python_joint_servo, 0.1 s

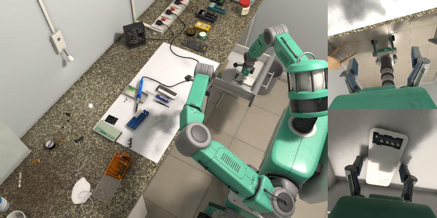R joints 100 43 -10 76 7 -22 -49, 391 -656 14, 0 0 -100, -2 -100 0, 88. L joints 113 3 79 82 114 84 -104, 472 -48 417, 0 0 -100, 0 -100 0, 116. Torso joints 235. Base. Camera 202 708 1522, 30 -48 -83, -86 -51 -2
right.servo_j([1.753, 0.745, -0.168, 1.327, 0.120, -0.377, -0.854])
right.gripper.move(0.088)
left.servo_j([1.973, 0.047, 1.387, 1.431, 1.991, 1.474, -1.814])
left.gripper.move(0.116)
torso.move(0.235)
base.move(0.000, 0.000, 0.000)

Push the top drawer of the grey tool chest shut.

right.servo_j([1.775, 0.743, -0.182, 1.343, 0.117, -0.377, -0.853])
left.servo_j([1.973, 0.047, 1.387, 1.432, 1.991, 1.474, -1.814])
